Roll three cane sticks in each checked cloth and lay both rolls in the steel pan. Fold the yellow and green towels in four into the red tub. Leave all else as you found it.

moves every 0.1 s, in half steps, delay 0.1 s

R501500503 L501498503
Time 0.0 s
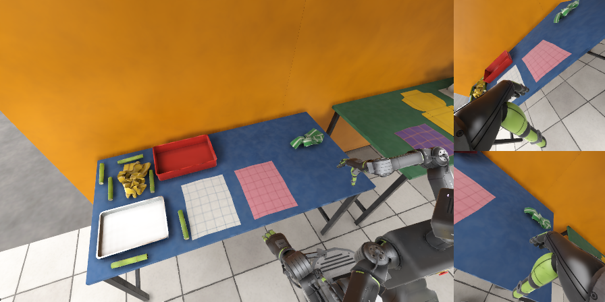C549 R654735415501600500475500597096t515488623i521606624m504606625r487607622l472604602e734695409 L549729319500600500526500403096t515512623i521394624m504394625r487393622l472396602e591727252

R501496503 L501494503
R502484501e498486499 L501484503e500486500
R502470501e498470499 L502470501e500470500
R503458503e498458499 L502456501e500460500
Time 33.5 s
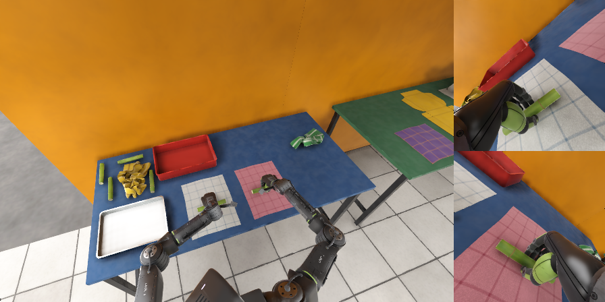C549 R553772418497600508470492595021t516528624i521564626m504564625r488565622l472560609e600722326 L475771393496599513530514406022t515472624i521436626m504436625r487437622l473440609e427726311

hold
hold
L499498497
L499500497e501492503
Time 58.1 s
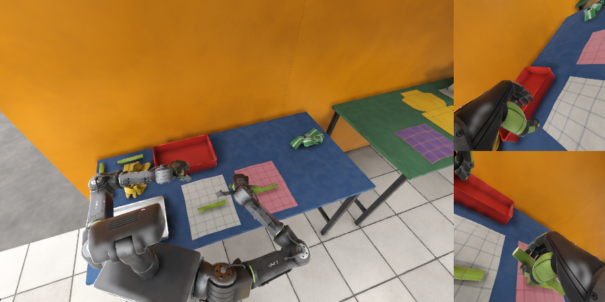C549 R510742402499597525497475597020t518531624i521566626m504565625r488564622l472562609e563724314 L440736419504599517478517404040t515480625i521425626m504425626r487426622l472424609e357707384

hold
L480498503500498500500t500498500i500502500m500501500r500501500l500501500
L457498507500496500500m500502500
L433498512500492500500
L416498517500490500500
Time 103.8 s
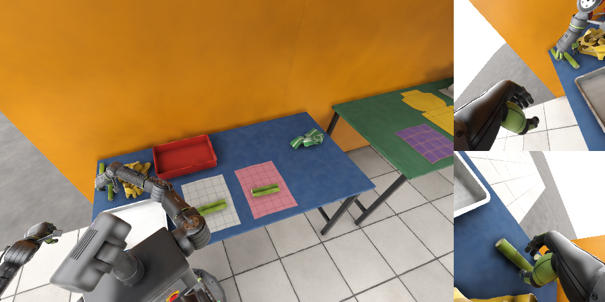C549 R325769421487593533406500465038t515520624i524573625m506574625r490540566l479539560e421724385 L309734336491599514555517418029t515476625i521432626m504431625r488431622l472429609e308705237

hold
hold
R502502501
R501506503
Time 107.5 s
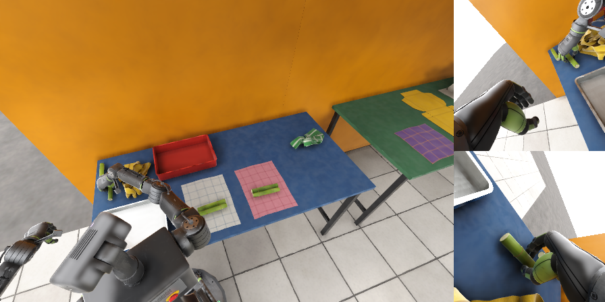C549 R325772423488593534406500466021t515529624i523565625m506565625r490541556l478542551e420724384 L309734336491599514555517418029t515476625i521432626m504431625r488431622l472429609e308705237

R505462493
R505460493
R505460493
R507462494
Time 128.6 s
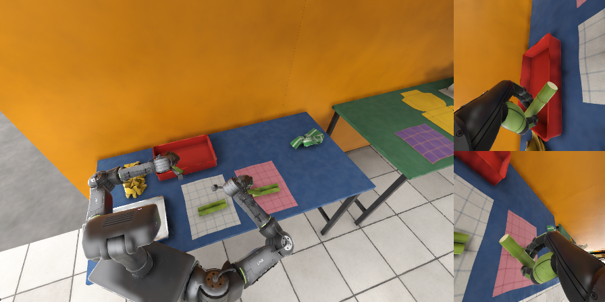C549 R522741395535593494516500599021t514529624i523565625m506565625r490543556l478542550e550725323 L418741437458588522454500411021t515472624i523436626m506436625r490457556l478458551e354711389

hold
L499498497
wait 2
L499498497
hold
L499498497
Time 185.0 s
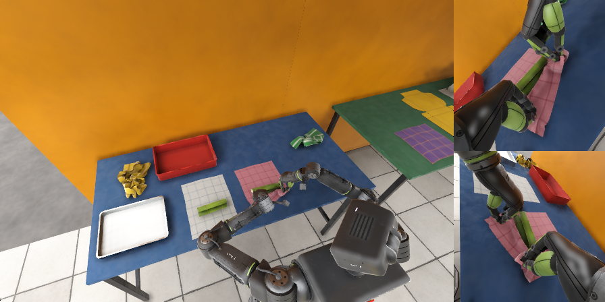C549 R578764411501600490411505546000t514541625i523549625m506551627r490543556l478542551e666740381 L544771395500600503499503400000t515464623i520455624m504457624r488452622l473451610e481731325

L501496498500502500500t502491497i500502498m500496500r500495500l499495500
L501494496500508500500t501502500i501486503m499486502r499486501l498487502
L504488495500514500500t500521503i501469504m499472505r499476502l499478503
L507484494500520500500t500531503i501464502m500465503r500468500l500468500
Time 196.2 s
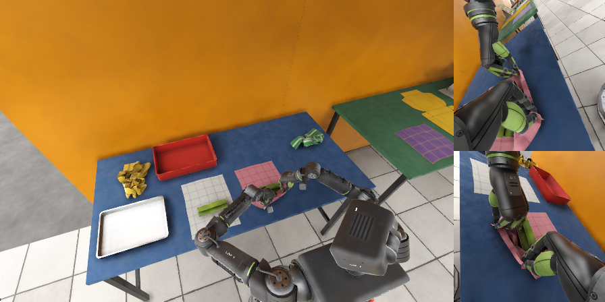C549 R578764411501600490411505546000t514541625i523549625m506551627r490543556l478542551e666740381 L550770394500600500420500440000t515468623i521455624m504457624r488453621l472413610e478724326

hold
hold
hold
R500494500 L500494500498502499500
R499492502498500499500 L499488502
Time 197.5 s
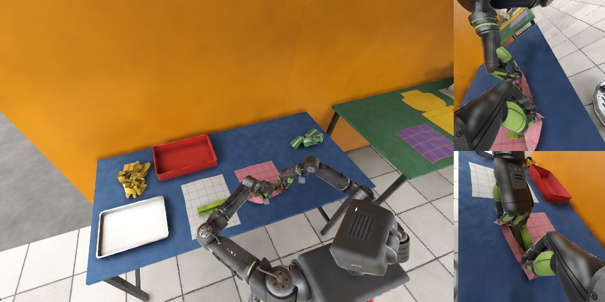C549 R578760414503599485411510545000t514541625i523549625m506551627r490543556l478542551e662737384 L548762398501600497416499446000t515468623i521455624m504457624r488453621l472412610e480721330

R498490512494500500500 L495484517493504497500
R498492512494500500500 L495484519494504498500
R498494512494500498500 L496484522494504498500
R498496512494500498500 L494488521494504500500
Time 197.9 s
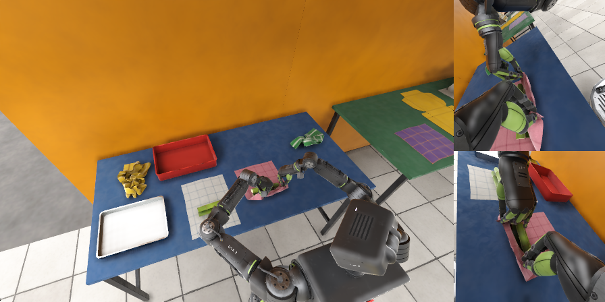C549 R577758417504598480411513545000t514542625i523549625m506551627r490543556l478542551e659735385 L547759402503600492414498449000t515468623i521455624m504457624r488453621l472412610e483719334

R497496514494500498500 L494490521494504500500
R497498514494500498500 L493492523494504498500
R496500511493500497500 L492496525493504497500
R496500511493500497500 L493498523491504496500
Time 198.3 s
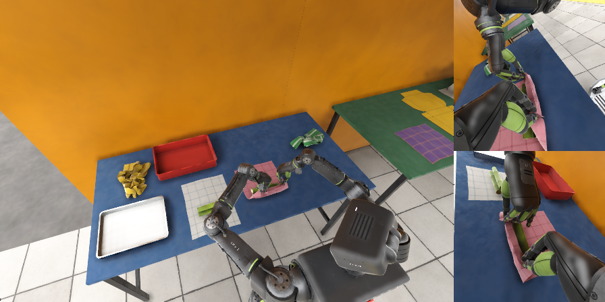C549 R576758420506597475412517544000t514542625i523549625m506552627r490543556l478542551e656734387 L546757407504599487412497452000t515467623i521454624m504457624r488453621l472412610e488718339

R497500514494500498500 L492500525491504496500
R498502512496500499500 L493502523491502496500
R496502509496500499500 L495502519493502497500
R495502507496500499500 L496502516494502498500
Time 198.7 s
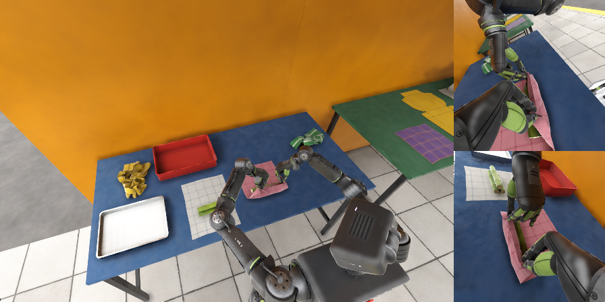C549 R576759423508595470412521543000t514542625i523549625m506552627r490543556l478542551e651732388 L544758413507597478411497455000t515467623i521454624m504457624r488453621l472412610e495717345

R498500506 L496500511496502500500
R499500504498500499500 L497500507496500500500
R500500500 L499500502498500499500
hold
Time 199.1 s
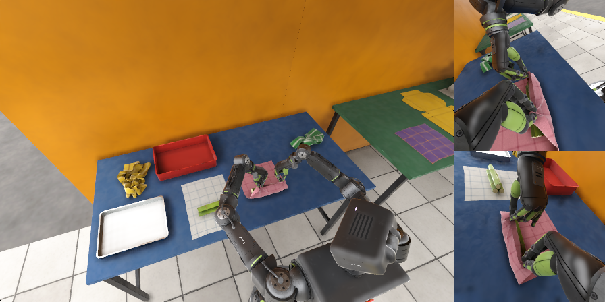C549 R575759424508594468412522543000t514542625i523549625m506552627r490543556l478542551e650731388 L543758416508597475410496456000t515467623i521454624m504457624r488453621l472412610e499716348

hold
hold
hold
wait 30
R499498502498500499500 L499498502498500499500
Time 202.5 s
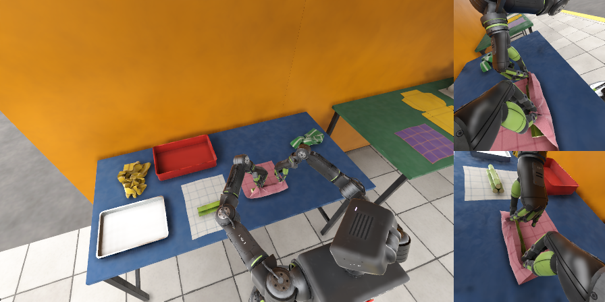C549 R575760424508594468412522543000t514542625i523549625m506552627r490543556l478542551e650731388 L543758416508597475410496456000t515467623i521454624m504457624r488453621l472412610e499716348

R498500506 L498500506
R495502509496500499500 L498502512496500499500
R496504511494500498500 L495504513496500500500
R496504511494500498500 L495506513494500500500
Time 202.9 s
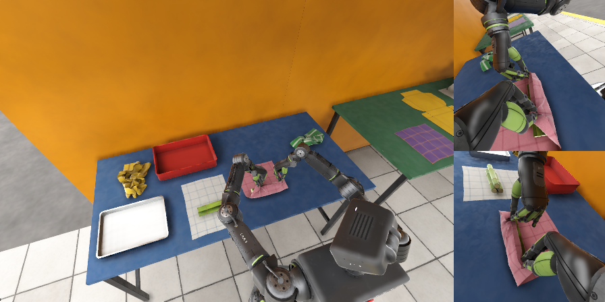C549 R574760427509593465413524542000t514542625i523549625m506552627r490543556l478542551e647730389 L543759418509596472410496456000t515467623i521454624m504457624r488453621l472412610e503716350

R496506511494500498500 L493508512494500498500
R496508511494500498500 L495508513496500499500
R496510511494500498500 L496508511496500499500
R495510509494500498500 L496508509494500500500
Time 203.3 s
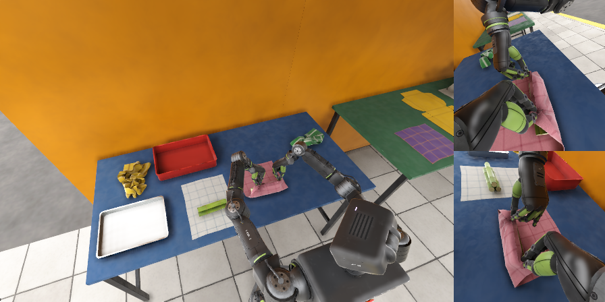C549 R573762429511591461413528541000t514542625i523549625m506552627r490543556l478542551e642728390 L541761421510594468410495456000t515467623i521454624m504457624r488453621l472412610e512714355

R497510507494500498500 L498508506494500500500
R498510506494500498500 L499504502e569476521
R499508504496500499500 L500500496e552482514
Le531490508
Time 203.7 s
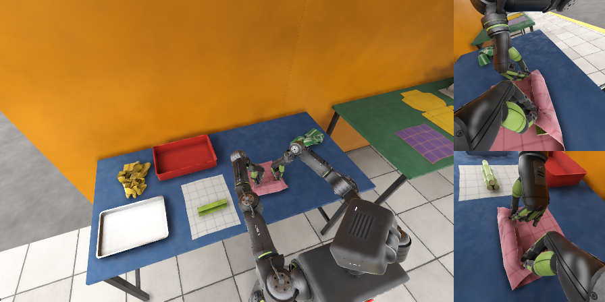C549 R573765431512589457413531539000t514542625i523549625m506552627r490543556l478542551e639727390 L541763423511593466410495457000t515467623i521454624m504457624r488453621l472412610e526709359

hold
hold
R501498498500500500500
hold
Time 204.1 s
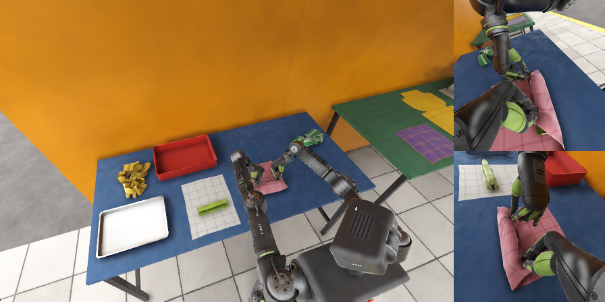C549 R573765431512589457413531539000t514542625i523549625m506552627r490543556l478542551e638727390 L541763423511593466410494457000t515467623i521454624m504457624r488453621l472412610e527709359

R499498497 L500498496e474508494
R498500499502500501500 L499498497504500501500e442522484
R498502499 L498502493508500501500e424528479
R499502502504500501500 L498500495512500502500
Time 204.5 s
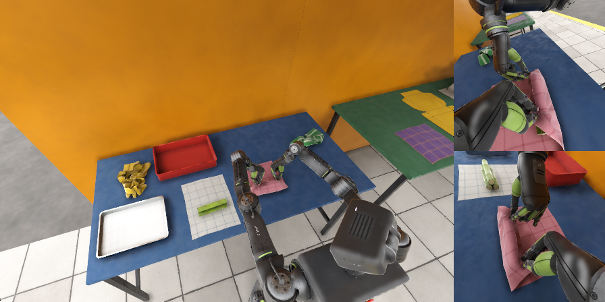C549 R573766432512590457413530539000t514542625i523549625m506552627r490543556l478542551e638728390 L541763423510594467410494457000t515467623i521454624m504457624r488453621l472412610e522711358

R499504502506500502500 L497502497514500503500
R502508501506500502500 L501508498514500503500
R501506498506500502500 L501508498512500502500
R501506498506500502500 L501508496512500502500
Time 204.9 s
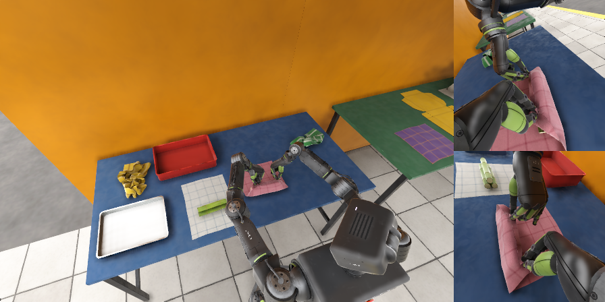C549 R572767432510592461413527541000t514542625i523549625m506552627r490543556l478542551e640729389 L540765424507597477410496456000t515467623i521454624m504457624r488453621l472412610e508715353

R501506498506500502500 L500510496512500502500
R501506498506500502500 L498514495510500502500
R501506498506500502500 L500516496506500502500
R503506499506500500500 L499516497504500501500
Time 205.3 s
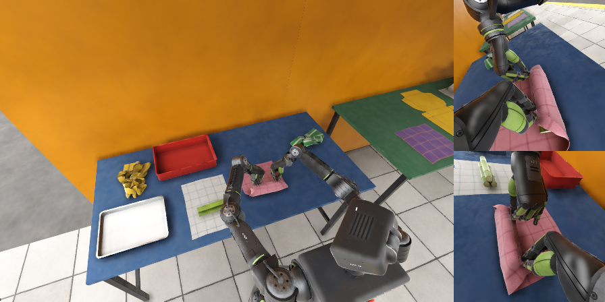C549 R572769432509593465412524541000t514542625i523549625m506552627r490543556l478542551e642731389 L540767424505599484411498455000t515467623i521454624m504457624r488453621l472412610e504718350

R503504497506500502500 L501512498504500501500
R501502496504500501500 L500508496504500501500
R501502498 L500506494
L500506496
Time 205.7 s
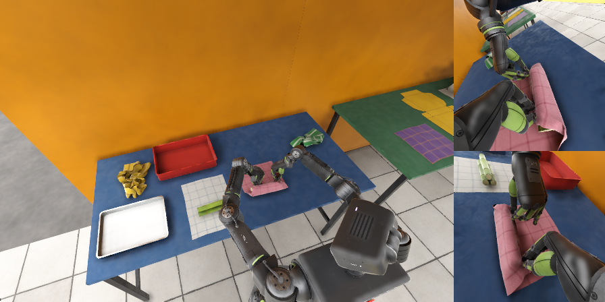C549 R572770432508594468412522542000t514542625i523549625m506552627r490543556l478542551e643732388 L540768424505599487411498455000t515466623i521454624m504456624r488453621l472412610e502719349

hold
hold
hold
R501498498500500500500 L501498498500500500500
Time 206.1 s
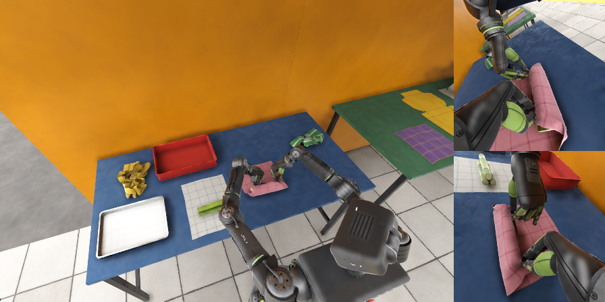C549 R572770433508594468412522542000t514542625i523549625m506552627r490543556l478542551e643732388 L540768424505599487411498455000t515466622i521454624m504456624r488453621l472412610e503719349

hold
hold
hold
hold
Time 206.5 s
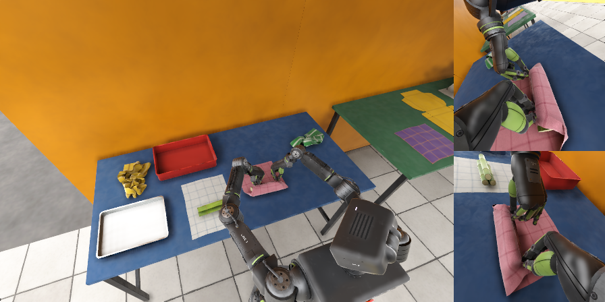C549 R572769433508594467412522542000t514542625i523549625m506552627r490543556l478542551e643732388 L540768424505599487411498455000t515466622i521454624m504456624r488453621l472412610e503719349

R501498498 L501498498
hold
hold
hold
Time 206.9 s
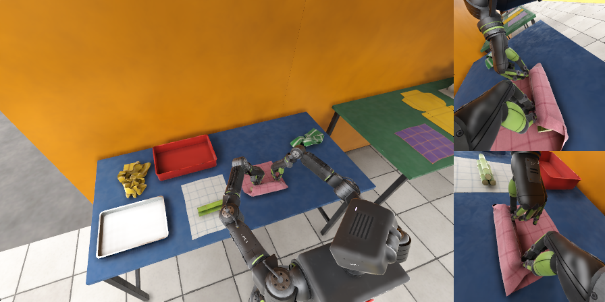C549 R572769433508594467412522542000t514542625i523549625m506552627r490543556l478542551e643732388 L540768424505599486411498455000t515466622i521454624m504456624r488453621l472412610e503719349

Rt504528487i496485494m499485491r500500501 Lt502480493i498513494m501503498r500499500
Rt503514493i499496497m500495494r500499503l500499501 L500498496t501491497i500499499m500492500r499492501l501504501
Rt501495499i501510501m501509498r500499504l500499504 Lt500506501i500482502m499480502r499479501l501512501
Rt501485500i499518501m501516499r500498508l501498508 Lt500514502i501475502m500472502r499477501l502514500
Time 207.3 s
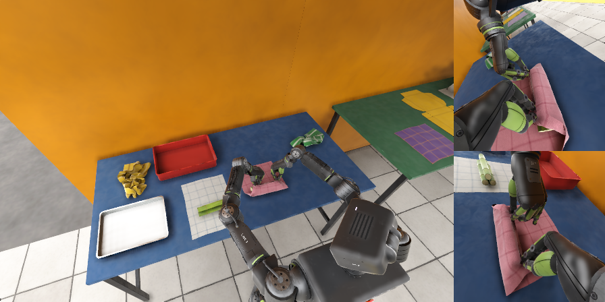C549 R572769433508594467412522542000t514542624i525549625m506553626r490542557l478541552e643732388 L540768424505599487411498455000t515465622i522453625m504453624r487450622l472414610e503719349

Rt501481501i500517501m500515500r500499504l501498507 Lt500518502i499473499m500478501r500481500l501507498
Ri500516499 Lt500512501i499477497m501487499l500499499
Rt500495500i499508499m500503500r500500502 Li498483497r501495499l499498499
Ri499502500m500499500r500499503 Lt500503500i500496500m500498500
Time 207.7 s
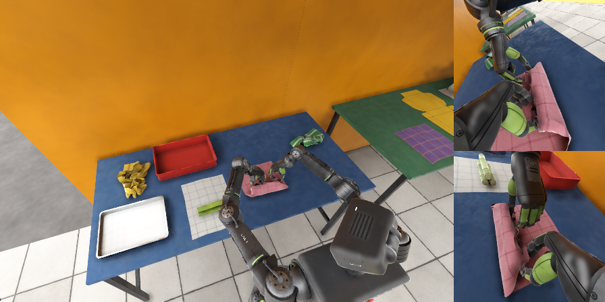C549 R573770433508594467412522542029t515525624i524569625m506569625r490541563l479539559e643732388 L540768424505599486411498455041t515480624i520421623m504427625r487427622l473423610e503719349

Ri500498501 Li500503501
Rt500501500m500499500 Lt500500501i501500502r500501500l500501500
Lt500494500i500501501m500501500r500502500l500502500
Lt501488498i500502500m500502499
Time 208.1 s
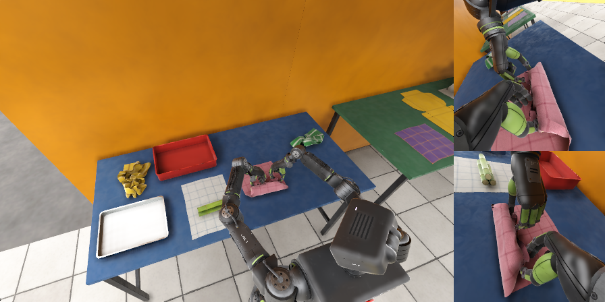C549 R573770433508594467412522542026t515526624i524567626m506567625r490540566l479539559e643732388 L540768424505599487411498455042t515480625i521421625m504426625r488427621l472425609e503719349

Lt501485497i500506500m500503499
Lt501491499i500504500r500502500l500502500
Lt500498500m500502500l500502500
Lt500503501m500502500r500503500l500503500
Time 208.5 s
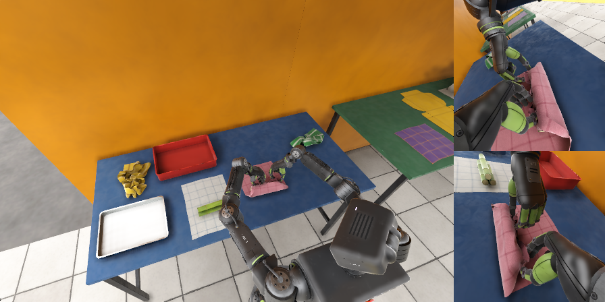C549 R573770433508594467412522542026t515526624i524567626m506567625r490540566l479539559e643732388 L540768424505599487411498455026t516468623i521426625m504429624r488429621l472427609e503719349

Lr500503500l500503500
Lt500503501
Li500499500
Lt500502501m500500501r500501500
L501496496l500501500
Lt500501500
Lm500501500r500501500
hold
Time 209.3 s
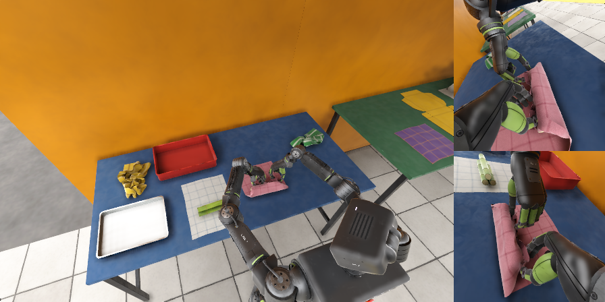C549 R573770433508594467412522542026t515526624i524567626m506567625r490540566l479539559e643732388 L540768424505599487411498455030t515473624i521425625m504431625r488433621l472430609e502719349

hold
R500498500502500501500 L496502499502500501500
R502500505506500500500 L494506500504500501500
R505502510510500502500 L490504505506498502500
R504500517512500502500 L486502509507496503500
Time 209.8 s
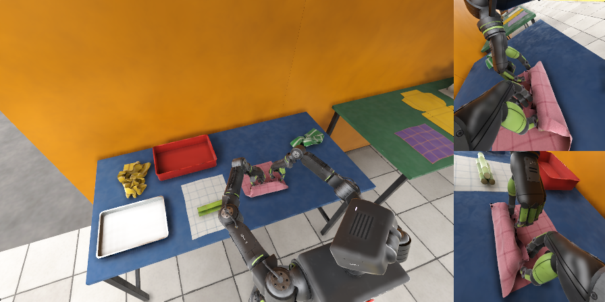C549 R573770434508596471412520543026t515526624i524567626m506567625r490540566l479539559e644732388 L539768425504599489411498455028t516471623i521425625m504431625r488433621l472430609e502719349

R504496519513500505500 L485498511507494503500t499502501
R502494518515500506500 L485494511507492503500
R503492514517500505500 L487488510507490503500t499508500i500501500m500495500r500492500l501493500
R505484510517498505500 L490482509507488503500t500507500
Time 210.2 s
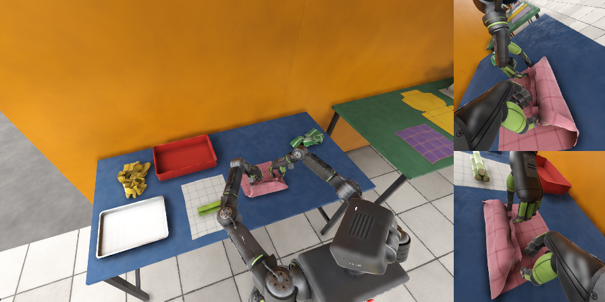C549 R573770439505598480411513544026t515526624i524567626m506567625r490540566l479539559e646733388 L536768428502600494413499450030t515473624i521425625m504431625r488433621l472430609e501719348

R503478508516498504500 L492480505506488502500
R502476507514498503500 L493478506504488501500l500498500
R502474505514498503500 L494478504504490501500t500501500
R502472505512498502500 L495476502504490501500
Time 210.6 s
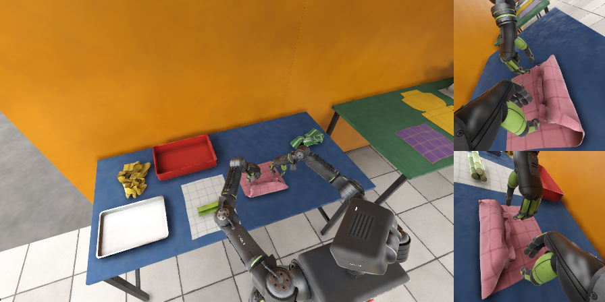C549 R574765441502600493410505544026t515526624i524567626m506567625r490540566l479539559e650733388 L534764430501600498419499442039t515480624i521426625m504426625r488425621l473424609e497717346

R502476501510498502500 L496478500504492501500
R500478500507500503500 L498480499504494501500
R501484498506500502500 L499484497502494501500
R501488498504500501500 L501488498
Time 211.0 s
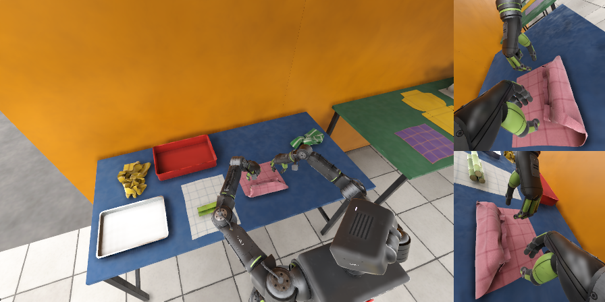C549 R574761442500600499410501543026t515526624i524567626m506567625r490540566l479539559e651732388 L533760431500600500422500437039t515480624i521426625m504426625r488425621l473424609e495716345

R501492498 L501492498500498500500
R501494498502500501500
R501496498
hold
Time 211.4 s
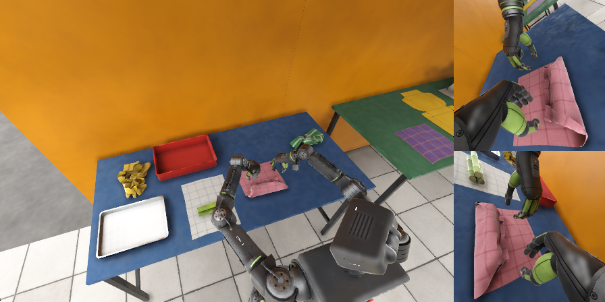C549 R574760442500600501410500543026t515526624i524567626m506567625r490540566l479539559e652732388 L533759431500600500423500437039t515480624i521426625m504426625r488425621l473424609e495715345

hold
Rt500497501i500504501m500501501r500500501
Rt500487502i500515502m500510502r500499509l500500502
Rt500474501i498529501m499523502r498507535l501498520
Rt500468498i497531498m498531500r496537553l498517544
Rt500473497r495562545l494553544
